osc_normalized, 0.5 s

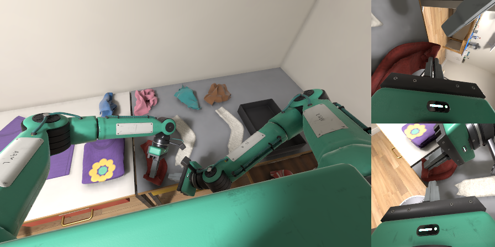R 334 -5 870, 39 66 -64, 87 -50 1, 0. L 369 70 848, -72 41 -57, -50 27 82, 3. Base. Head -12 54. Camera 127 -16 1511, 57 -12 -81, -21 -98 0

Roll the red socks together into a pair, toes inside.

[0.015, -0.007, 0.005, 0.000, 0.000, 0.000, 1.00, 0.028, -0.013, 0.030, 0.004, 0.021, 0.000, 0.92, 0.000, 0.000, 0.000, 0.000, 0.000]
